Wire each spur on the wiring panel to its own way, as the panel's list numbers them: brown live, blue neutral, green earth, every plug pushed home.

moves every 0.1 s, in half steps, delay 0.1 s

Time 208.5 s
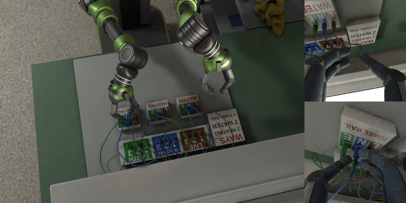C574 R484729302514579441584523550016t500482646i512515647m488516647e449705417 L566703322519579442598479503017t500518645i512483647m488483646e540703430

R496462519m500501500 L517494529
R494444528t500501500
R491428541 L504498507
R486416563
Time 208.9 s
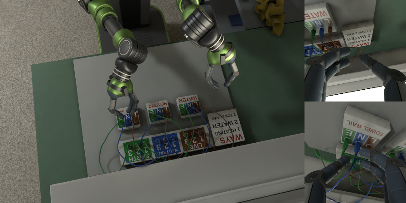C574 R484721305514579441584523550018t500482645i512516647m488517647e448705419 L568703325519579442598479504017t500518645i512483647m488483646e541704433

R482412582
R481424595
R481440595
R483462578
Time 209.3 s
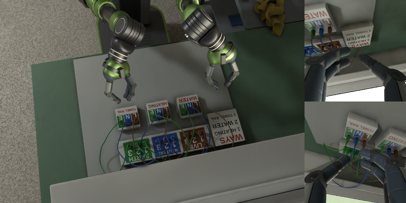C574 R481709318514579441584523550017t500482645i512516647m488517647e446708425 L568703326520579442598479504017t500518645i512483647m488483646e541704433

R487478552
R494488528
hold
hold
